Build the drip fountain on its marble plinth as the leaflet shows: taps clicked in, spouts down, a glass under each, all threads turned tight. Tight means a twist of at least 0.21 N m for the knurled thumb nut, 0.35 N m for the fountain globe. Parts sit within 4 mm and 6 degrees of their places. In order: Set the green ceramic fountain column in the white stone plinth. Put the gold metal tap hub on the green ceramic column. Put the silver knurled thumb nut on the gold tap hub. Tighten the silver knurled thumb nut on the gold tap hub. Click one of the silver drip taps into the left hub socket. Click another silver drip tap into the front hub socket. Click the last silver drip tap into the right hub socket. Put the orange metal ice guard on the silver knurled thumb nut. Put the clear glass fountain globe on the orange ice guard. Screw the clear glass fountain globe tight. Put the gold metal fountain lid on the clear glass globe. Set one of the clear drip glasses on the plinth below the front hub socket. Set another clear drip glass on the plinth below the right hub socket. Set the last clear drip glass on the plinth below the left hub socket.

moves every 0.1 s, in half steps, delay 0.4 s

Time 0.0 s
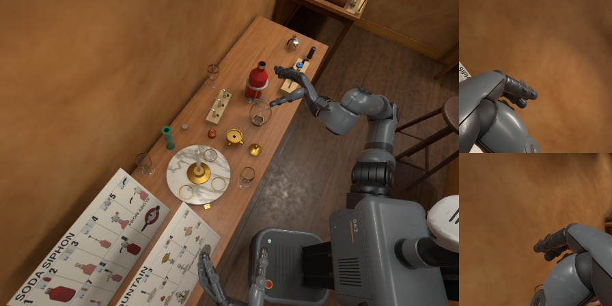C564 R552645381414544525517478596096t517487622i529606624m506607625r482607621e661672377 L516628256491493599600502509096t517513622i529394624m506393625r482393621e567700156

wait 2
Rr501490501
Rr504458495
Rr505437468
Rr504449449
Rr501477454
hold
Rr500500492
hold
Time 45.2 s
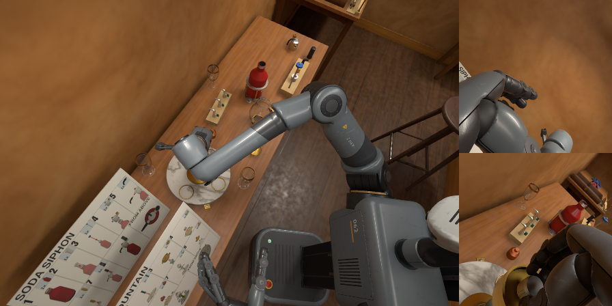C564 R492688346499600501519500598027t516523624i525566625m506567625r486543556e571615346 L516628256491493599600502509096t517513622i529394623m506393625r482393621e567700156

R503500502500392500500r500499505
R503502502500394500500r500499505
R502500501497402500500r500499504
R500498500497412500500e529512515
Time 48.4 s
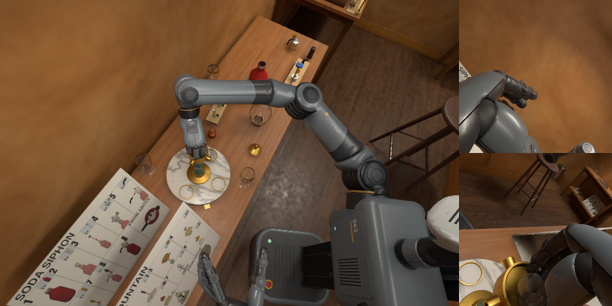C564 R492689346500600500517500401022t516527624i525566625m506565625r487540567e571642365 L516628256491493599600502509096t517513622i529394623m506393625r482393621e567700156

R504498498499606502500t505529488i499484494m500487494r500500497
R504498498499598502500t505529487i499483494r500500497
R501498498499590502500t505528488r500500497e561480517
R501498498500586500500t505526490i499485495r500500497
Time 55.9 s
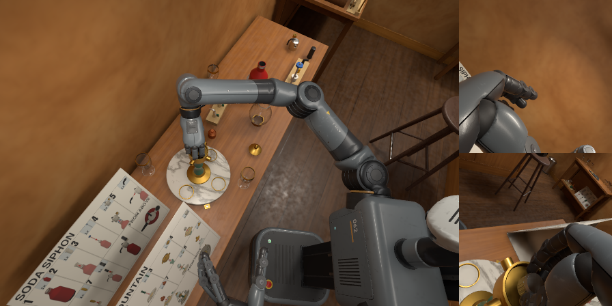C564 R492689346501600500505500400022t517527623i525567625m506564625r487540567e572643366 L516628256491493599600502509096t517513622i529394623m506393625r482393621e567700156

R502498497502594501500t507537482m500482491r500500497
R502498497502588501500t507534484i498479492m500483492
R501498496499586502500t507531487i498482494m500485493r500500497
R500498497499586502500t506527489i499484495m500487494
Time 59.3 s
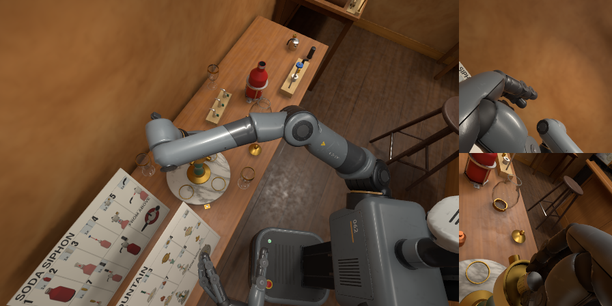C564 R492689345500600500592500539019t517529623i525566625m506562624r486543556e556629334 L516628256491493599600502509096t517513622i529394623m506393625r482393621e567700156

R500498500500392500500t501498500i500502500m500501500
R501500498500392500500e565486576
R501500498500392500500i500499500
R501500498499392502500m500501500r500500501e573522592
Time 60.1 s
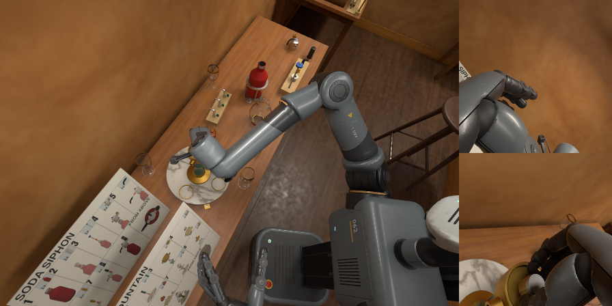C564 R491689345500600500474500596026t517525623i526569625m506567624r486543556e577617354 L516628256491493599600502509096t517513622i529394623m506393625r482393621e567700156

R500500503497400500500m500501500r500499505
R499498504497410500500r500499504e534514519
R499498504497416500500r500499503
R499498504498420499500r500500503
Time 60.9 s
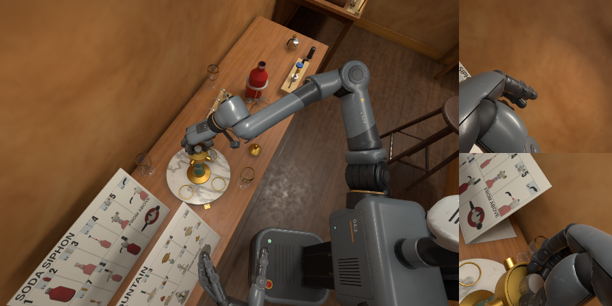C564 R492689346500600501402501480027t517525623i525569625m506569624r487540565e601628376 L516628256491493599600502509096t517513622i529394623m506393625r482393621e567700156

R498498499498400499500
R500498497497394498500
R500500500498392496500
R500502500500402497500e408522436
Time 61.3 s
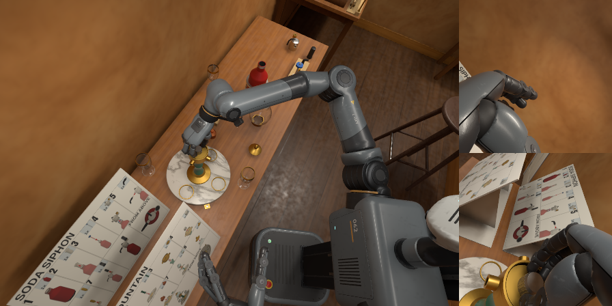C564 R492689346500600501434501425027t517525623i525569625m506569624r487541566e595635377 L516628256491493599600502509096t517513622i529394623m506393625r482393621e567700156

R501502498500442497500
R501500498500480497500
hold
hold
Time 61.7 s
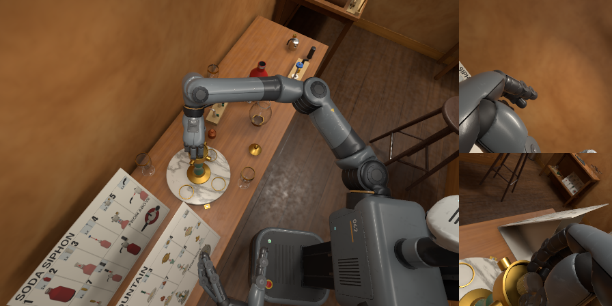C564 R492689346499600500506500400027t517525623i526569625m506569624r487541566e577641369 L516628256491493599600502510096t517513622i529394623m506393625r482393621e567700156

hold
R500500497501502498500i500498500
R501498498501508498500t500504500i499494500m500495500
R503498500500512500500
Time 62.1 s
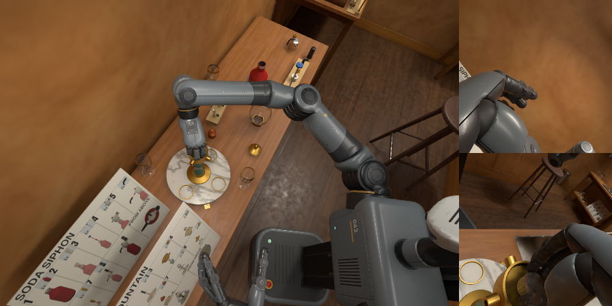C564 R492689346499600499523499403027t517525623i525569625m506569624r487541566e569643364 L516628256491493599600502509096t517513622i529394623m506393625r482393621e567700156

R504500501500514500500i500499499m500495500
R502500501500522500500t500507499i500495499m500498499
R500500500500554500500t503523493i499487496m500491496r500500498
R502500501500588500500t505535485i498480493m500484492r500500497e582476551
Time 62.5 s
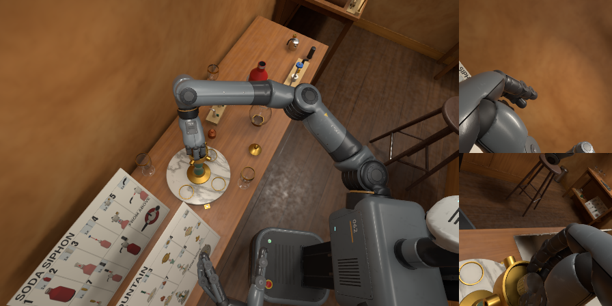C564 R492689346500600500519500402023t517526623i525566625m506566625r487541566e570643364 L515628256491493599600502509096t517513622i529394623m506393625r482393621e567700156

R503498500500604500500t504528489i499484494m500489495
R503498500499606502500t504528489i499483494m500488495r500500497
R503498500500598503500t504530487i499482493m500487494r500500497
R501498498502590501500t505531487e559480515
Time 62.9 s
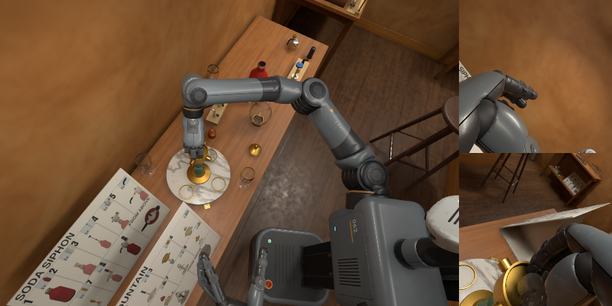C564 R492689346501600500488500401019t517529623i525565625m506563624r487541565e576641369 L515628256491493599600502509096t517513622i529394623m506393625r482393621e567700156

R501498498500586500500t505528489i499483494m500488495r500500497
R501498498500584500500t505525490i499484495m500489495
R500498497502586501500t504523491i499485495m500490495r500501497
R500498497503590500500t504521492i499486496m500491496
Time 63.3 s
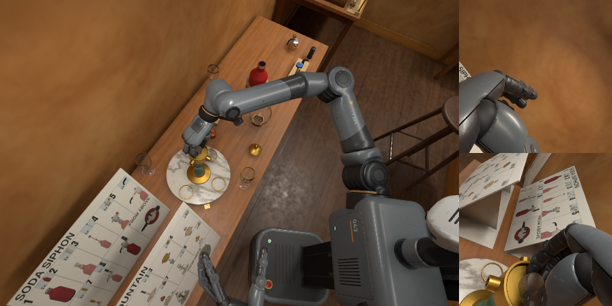C564 R492689346501600500422501437018t516530623i525565625m506563624r487541561e595637377 L516628256491493599600502509096t517513622i529394623m506393625r482393621e567700156

R500498497503594500500t504520493i499487496m500492497r500501498e474488488
R500498497503600500500i499486496r500501499
R498498499503606500500t504522492i499485495m500491496r500501499
R498498499503608500500e426478455
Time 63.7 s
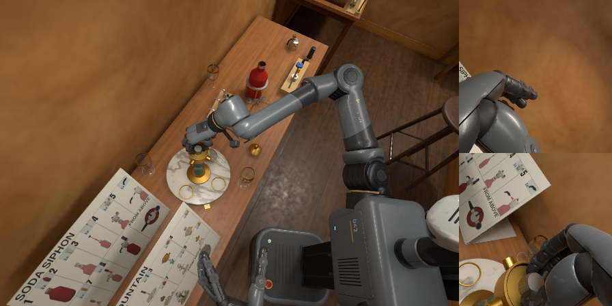C564 R492689346500600500400500497018t516530623i525565625m506564624r487541558e601634379 L516628256491493599600502509096t517513622i529394623m506393625r482393621e567700156

R497498500503608500500t504523492i499484495m500490496
R497498500501608498500t504525490m500489495
R499498502501608498500t504526490i499484494e419490435
R499498502501606498500
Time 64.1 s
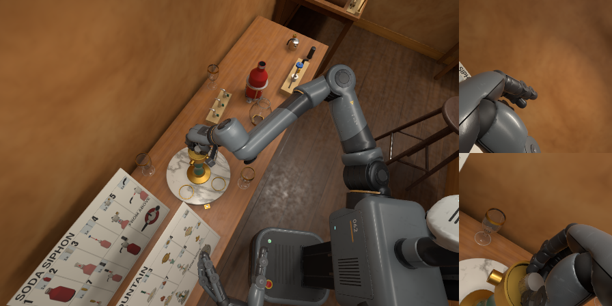C564 R492689346500600499426501567018t517530623i525565625m506564624r486542557e593632375 L516628256491493599600502509096t517513622i529394623m506393625r482393621e567700156

R499500502502606497500e432494422
R499500502502608497500e440480405
R500500503502608497500t505529488i499483494m500489495e446478397
R500498503501606498500t505530488m500488495e451496404
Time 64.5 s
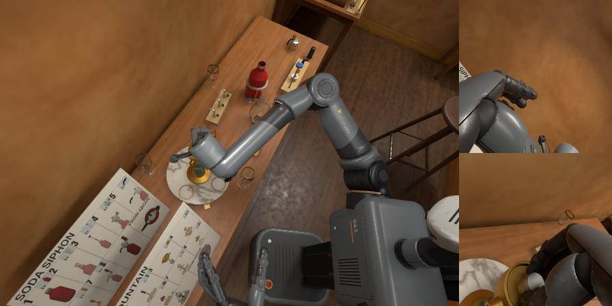C564 R492689345499600499498501600018t517530623i525565624m506563623r486543557e576629363 L516628256491493599600502510096t517513622i529394623m506393625r482393621e567700156

R499498502502604501500e455520422
R500496500502570501500
R500496500500526500500e488510480
Rt505527490i499484495m500489496
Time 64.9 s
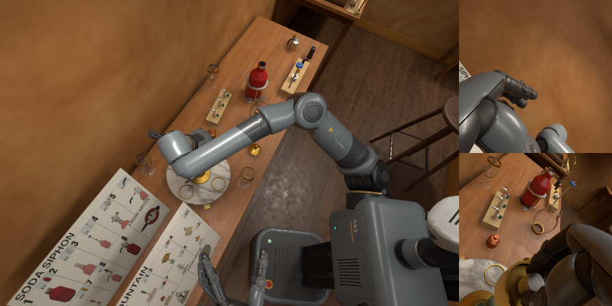C564 R492689345500600500571500571018t517530623i525564624m506563623r486543557e562626344 L516628256491493599600502510096t517513622i529394623m506393625r482393621e567700156

Rt505525490m500490496
hold
Rt504518494i499488496m500494497r500501499
Rt504516495i499489497m500494498
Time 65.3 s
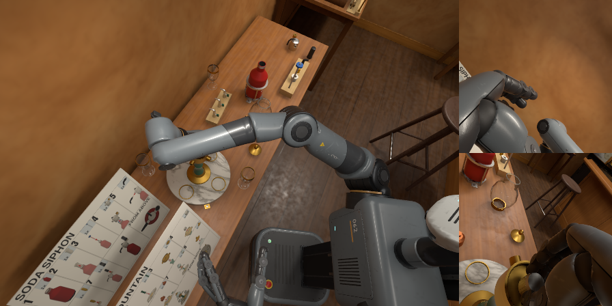C564 R492689345500600500593500536018t516530623i525565624m506563624r486543557e556629333 L516628256491493599600502509096t517513622i529394623m506393625r482393621e567700156

R502494501
hold
R502494501t504519494i499487496m500493497r500499501
Rt504522492i499486495m500492496
Rt504526490i499484494m500490495
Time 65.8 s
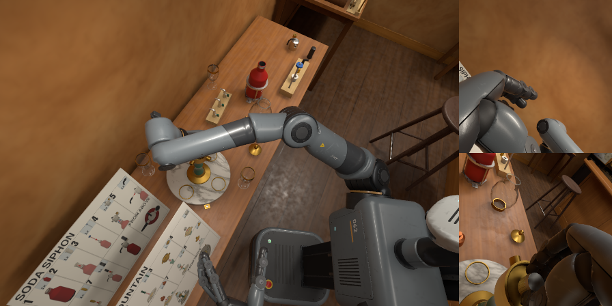C564 R492689345500600500593500537018t517529623i525565625m506563624r486543556e556629333 L516628256491493599600502509096t517513622i529394623m506393625r482393621e567700156

R503498500
Ri499484495m500490496
Rt504527490
R500498500
Rt503520493i499488496m500493497
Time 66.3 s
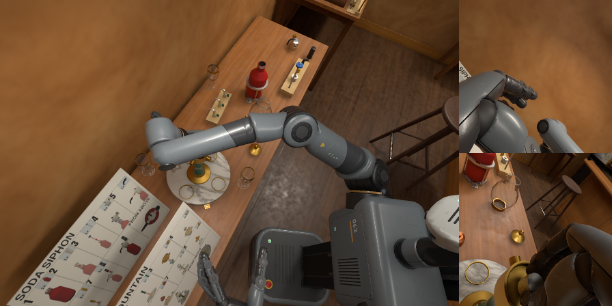C564 R492689345500600500593500537018t517529623i525564624m506563624r486543557e556629333 L515628256491493599600502509096t517513622i529394623m506393625r482393621e567700156

R500496500500494500500t501507498i500496499m500497499
R500494500500482500500t500499500i500501500m500501500
R502494501499446502500t500499500i500501500m500501500
R502494501499410502500t500498500i500501500m500502500
R503496500500396500500t500498500i500502500e553442536
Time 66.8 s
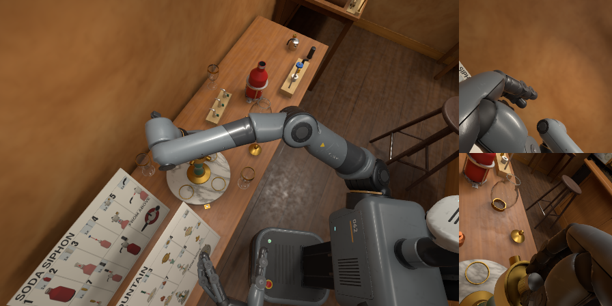C564 R492689345500600500593500537018t517529623i525565625m506563624r486543557e556629333 L516628256491493599600502509096t517513622i529394623m506393625r482393621e567700156

R501498498500394500500m500501499
R501502498498392499500t500499499m500501499e564474570
R501504498498392499500t500499500e567500593
R503502500499392502500
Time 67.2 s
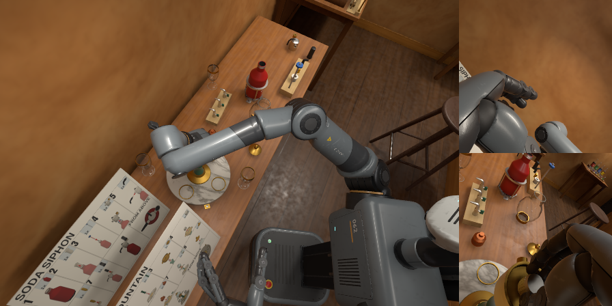C564 R491689345500600500572500570023t517527623i525567625m506566624r486543557e561622337 L515628256491493599600502509096t517513622i529394623m506393625r482393621e567700156

R503500500499394502500
R504500498499394502500r500499502
R501500498497392500500m500501501r500499505e576550582
R502500501498392499500r500499505
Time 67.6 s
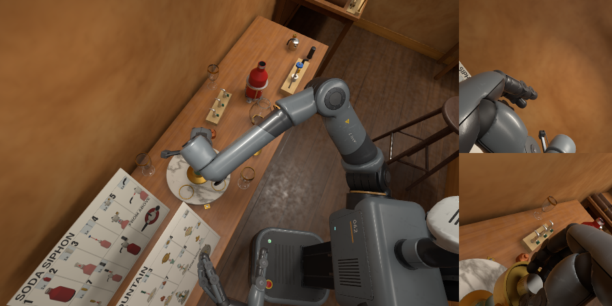C564 R491688345501600500498500600026t517525623i525569625m506567623r486543557e574616351 L516628256491493599600502509096t517513622i529394623m506393625r482393621e567700156

R502502504498396499500r500499503
R500500503497402500500
R500500503497410500500
R500500503497416500500
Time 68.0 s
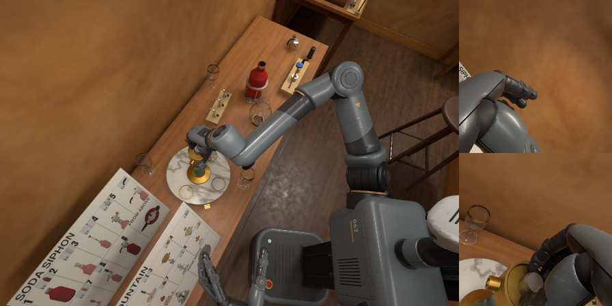C564 R492688345500600500426500567028t517524623i526569625m506569624r487542559e591622369 L516628256491493599600502509096t517513622i529394623m506393625r482393621e567700156

R500500503498420499500
R499500504500420500500e479518501
R499500502500416500500e463534502
R500502500498410499500r500500501e446542498
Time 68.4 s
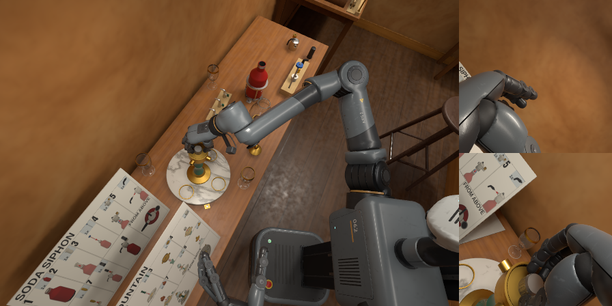C564 R492688345501600501400501498028t517524623i526569625m506569624r487541562e601629376 L516628256491493599600502509096t517513622i529394623m506393625r482393621e567700156

R500502500497402498500r500500503
R499502502498396499500r500500504
R498500499500392497500m500501500
R498500499500392497500e396524435
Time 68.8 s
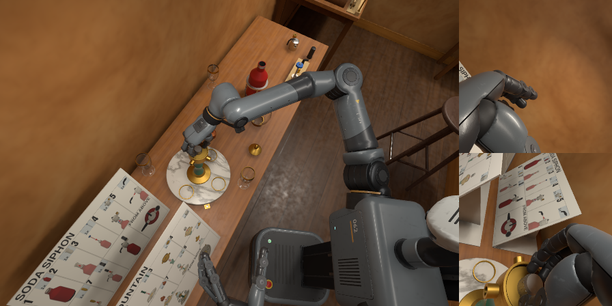C564 R492688346500600501420501440028t517524623i526569625m506568624r487541562e597634377 L516628256491493599600502509096t517513622i529394623m506393625r482393621e567700156

R501502498500416497500r500500501
R503500500500458497500
hold
Rt499500500
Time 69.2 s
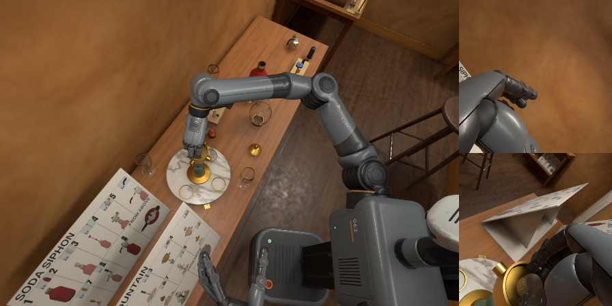C564 R492688346499600500484500401028t517524623i525569625m506568624r487541565e580641372 L516628256491493599600502510096t517513622i529394623m506393625r482393621e567700156

hold
hold
R498502499
R498504499
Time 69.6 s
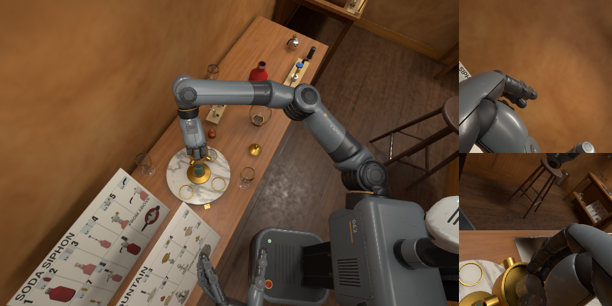C564 R492688345500600499523499403028t517524623i525569625m506569624r487541566e570643364 L515628256491493599600502509096t517513622i529394623m506393625r482393621e567700156

hold
hold
hold
R500500500502506501500t500501500i500496499m500498500
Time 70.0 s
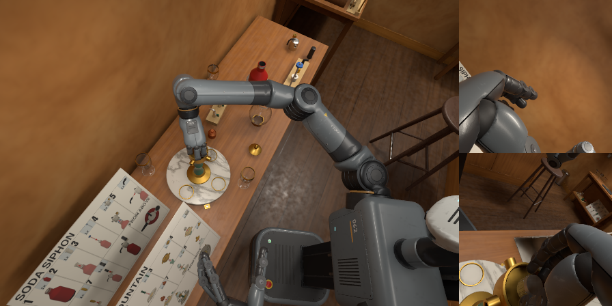C564 R492689346500600499523499403028t516524623i525569625m506569624r487541566e570643364 L515628256491493599600502509096t517513622i529394623m506393625r482393621e567700156

R502502501502514501500t500504500i499494499m500495500
R502500501500516500500
R502500501500522500500t500504500i500499500m500495500
R502500501502554501500t501506499i500498500m500497499e550484536
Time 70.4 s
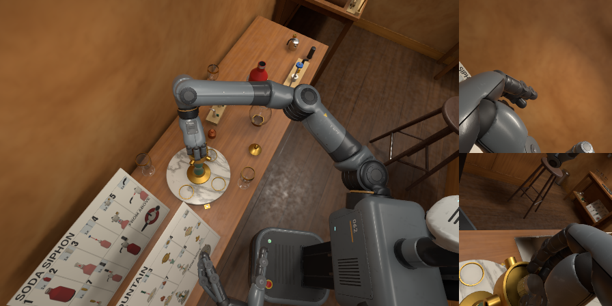C564 R492689346500600499522499402028t516524623i525569625m506569624r487541566e569643364 L516628256491493599600502509096t517513622i529394623m506393625r482393621e567700156

R502500501502588501500t503522493i499490497m500490495r500500498
R502500501499604502500t505536485i498481493m500484492r500500497
R503498500499606502500t506539482i498479492m500481491e592474538
R503498500499600502500t506538481i498478491m500480491r500500497
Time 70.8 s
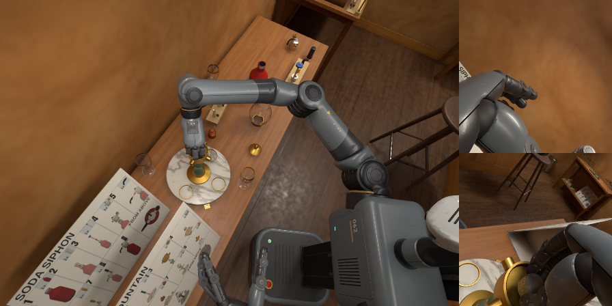C564 R492689346500600500505500400022t516527623i525565624m506565625r487541566e573643367 L516628256491493599600502509096t517513622i529394623m506393625r482393621e567700156

R501498498499590502500t506537483i498478492m500480491r500500497
R501498498499586502500t506533485i498480493m500482492
R501498498502586501500t505530487i499483494m500484493r500500497
R501498498502586501500t505525490i499486495m500487494
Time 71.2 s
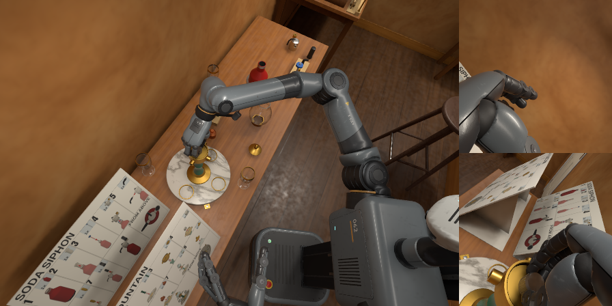C564 R492689346501600501434501425017t516530623i525564624m506564624r487541564e591638376 L516628256491493599600502509096t517513622i529394623m506393625r482393621e567700156

R500500497500590500500t504520493i499488496m500489495r500501497e494490495
R498500499500596500500t504516495i499490497m500491496
R498500499502600501500t503515496i499489497m500491497r500501498
R498500499502604501500t503516495r500501499e438484469
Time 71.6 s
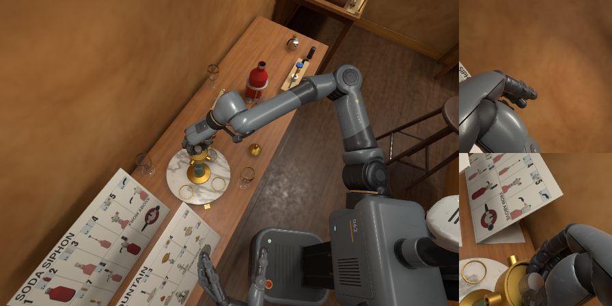C564 R492689346500600501402500481017t516530623i525564625m506564624r487541560e601636379 L516628256491493599600502509096t517513622i529394623m506393625r482393621e567700156

R498500499503608500500t503520493i499487496m500490496r500501499
R500500500503608500500t503523492i499486495m500489495
R499500502501608498500t503525491i499485495m500488495e418484439
R499498502501608498500t504526491
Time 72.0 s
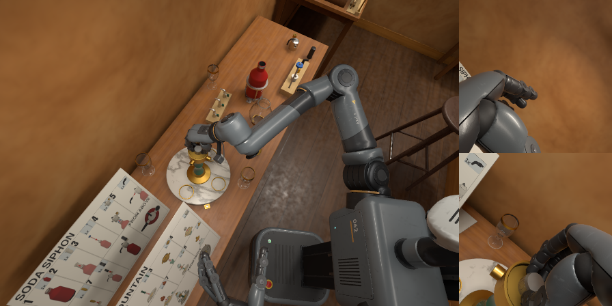C564 R492689346500600500414500551018t517529623i525565625m506564624r487542557e596634377 L516628256491493599600502509096t517513622i529394623m506393625r482393621e567700156

R499498502503608500500t504527490i499485495m500487495
R499500502501608498500m500488495e433486420
R500502503501608498500t504525491i499486495e442468402
R500500503501608498500t504524491m500489495e447472395
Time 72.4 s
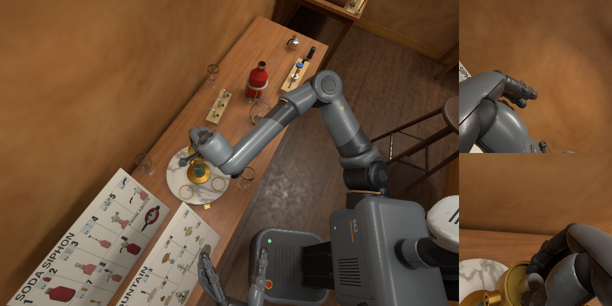C564 R492689346500600499477501597018t516529623i525564624m506563624r486543557e580630367 L516628256491493599600502510096t517513622i529394623m506393625r482393621e567700156

R500498503502608501500t504523492i499488496m500490496e450498411
R500500503502604501500e456518420
R500498500500568500500e470516444
R500498500500526500500
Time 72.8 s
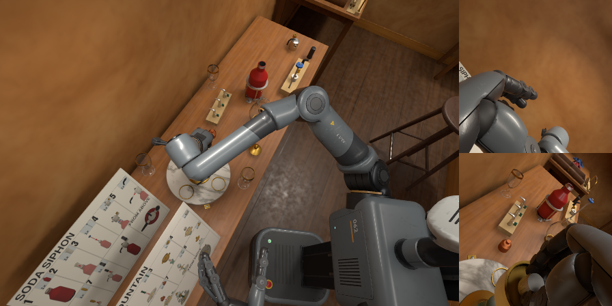C564 R492690345500600500555500583018t516529623i525563624m506563624r486543557e565627350 L516628256491493599600502510096t517513622i529394623m506393625r482393621e567700156

R500498500
hold
Rt504517495i499491497m500493497
R500498500500494500500t501507498i500496499m500497499
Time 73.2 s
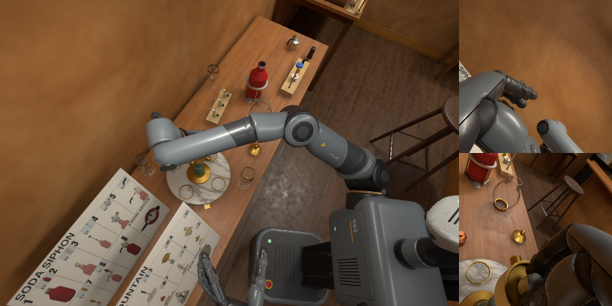C564 R492689345500600500593500537018t516529623i525564624m506563624r486543557e556628333 L515628256491493599600502509096t517513622i529394623m506393625r482393621e567700156

R500498500500486500500t500499500i500501500m500501500
R500498503500454500500
R499498502500416500500t499498500i500501500m500501500e538448522
R500498500500396500500t500498500i500502500m500501500
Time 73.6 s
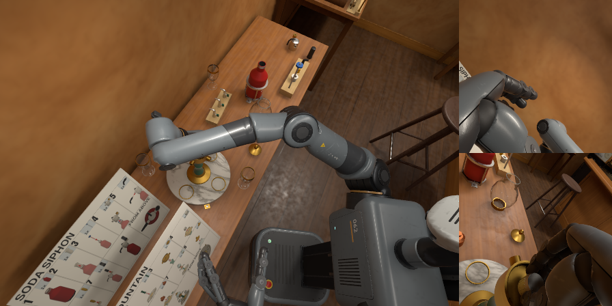C564 R492689345500600500593500537018t516529623i525564624m506564624r486543557e556629333 L516628256491493599600502509096t517513622i529394623m506393625r482393621e567700156

R504500498500392500500t500497500i500503500m500502500
R504500498500392500500e564472570
R501500498500392500500t500499500e566498592
R500500500500392500500m500502500r500499504
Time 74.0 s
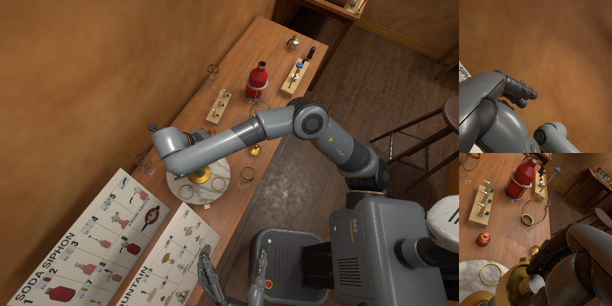C564 R491689345500600500568500574023t516526623i525566625m506566625r486543557e560623336 L515628256491493599600502509096t517513622i529394623m506393625r482393621e567700156

R501500498499392502500r500499505e573526595
R502500497499392502500t501500500i500501500r500499505
R502500501500394500500r500499505
R502500501498394499500r500499505
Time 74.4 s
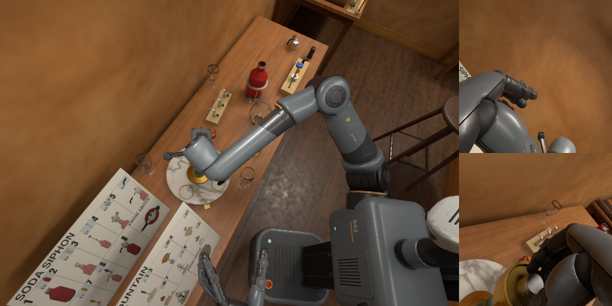C564 R491689345500600501492499600027t516524623i525568625m506568625r486543557e574616350 L516628256491493599600502509096t517513622i529394623m506393625r482393621e567700156

R502502501498394499500r500499504
R502500504497400500500e553526533
R501500506497410500500
R499498504499418502500
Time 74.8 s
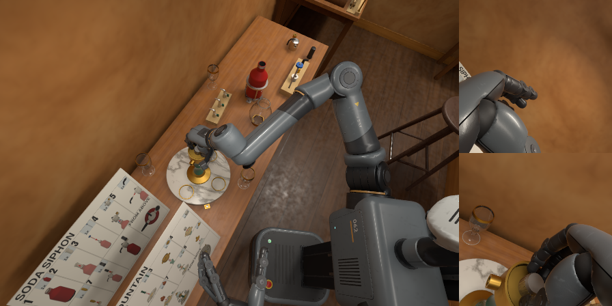C564 R492689345500600501422499563029t517524623i526569625m506569625r487541564e590622368 L516628256491493599600502509096t517513622i529394623m506393625r482393621e567700156

R498500503498420499500
R498500503498420499500e484522505
R499500502498418499500e469538507
R500500503498412499500
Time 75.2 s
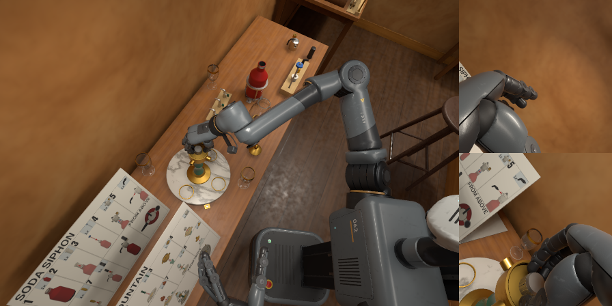C564 R492689346500600501400500495029t517524623i526569625m506569625r487540566e601628376 L516628256491493599600502509096t517513622i529394623m506393625r482393621e567700156

R499500502498406499500
R498498499498400499500
R498500499498394496500
R498500499498392496500
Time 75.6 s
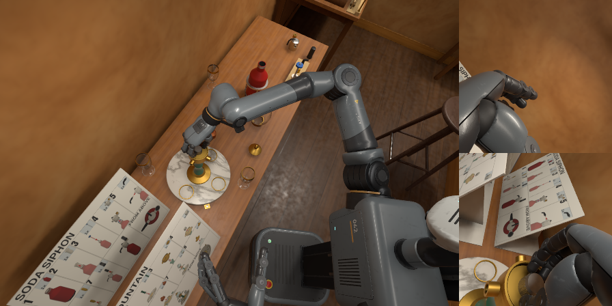C564 R492689346500600502422501437029t517524623i526569625m506569625r487540566e598633377 L516628256491493599600502509096t517513622i529394623m506393625r482393621e567700156

R500502500500404497500
R501502498500446497500
hold
R504498501501498498500
